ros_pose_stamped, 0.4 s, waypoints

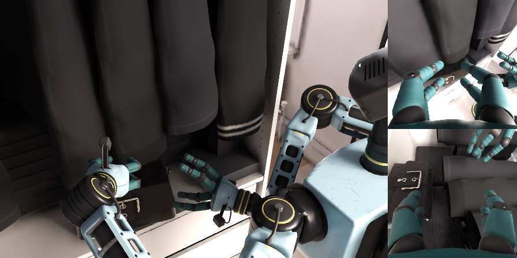R 347 283 239, 74 66 14, -10 -10 99, 112, tips 19 -66 131, 19 66 131, -19 66 131, -19 -66 131. L 369 433 334, 73 -50 -47, -57 -82 0, 30, tips 19 23 131, 19 -24 131, -19 -24 131, -19 24 131. Camera -297 642 956, 68 -41 -60, -51 -86 1
right_pose: {position: {x: 0.3469, y: 0.2828, z: 0.2388}, orientation: {x: 0.270, y: 0.599, z: 0.690, w: 0.304}}
right_gripper: {position: 0.1117}
right_thumb: {thumb_x: 0.0186, thumb_y: -0.0660, thumb_z: 0.1311}
right_index: {index_x: 0.0186, index_y: 0.0659, index_z: 0.1311}
right_middle: {middle_x: -0.0186, middle_y: 0.0659, middle_z: 0.1311}
right_ring: {ring_x: -0.0186, ring_y: -0.0659, ring_z: 0.1311}
left_pose: {position: {x: 0.3687, y: 0.4325, z: 0.3344}, orientation: {x: 0.818, y: -0.257, z: 0.491, w: 0.153}}
left_gripper: {position: 0.0302}
left_thumb: {thumb_x: 0.0186, thumb_y: 0.0228, thumb_z: 0.1312}
left_index: {index_x: 0.0186, index_y: -0.0236, index_z: 0.1314}
left_middle: {middle_x: -0.0186, middle_y: -0.0236, middle_z: 0.1314}
left_ring: {ring_x: -0.0186, ring_y: 0.0236, ring_z: 0.1314}

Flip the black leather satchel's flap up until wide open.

right_pose: {position: {x: 0.3466, y: 0.2831, z: 0.1390}, orientation: {x: 0.270, y: 0.600, z: 0.689, w: 0.304}}
right_thumb: {thumb_x: 0.0186, thumb_y: -0.0658, thumb_z: 0.1312}
right_index: {index_x: 0.0186, index_y: 0.0657, index_z: 0.1312}
right_middle: {middle_x: -0.0186, middle_y: 0.0657, middle_z: 0.1312}
right_ring: {ring_x: -0.0186, ring_y: -0.0657, ring_z: 0.1312}
left_pose: {position: {x: 0.3687, y: 0.4324, z: 0.2346}, orientation: {x: 0.818, y: -0.257, z: 0.491, w: 0.152}}
left_gripper: {position: 0.0301}
left_thumb: {thumb_x: 0.0186, thumb_y: 0.0231, thumb_z: 0.1313}
left_index: {index_x: 0.0186, index_y: -0.0235, index_z: 0.1314}
left_middle: {middle_x: -0.0186, middle_y: -0.0235, middle_z: 0.1314}
left_ring: {ring_x: -0.0186, ring_y: 0.0235, ring_z: 0.1314}
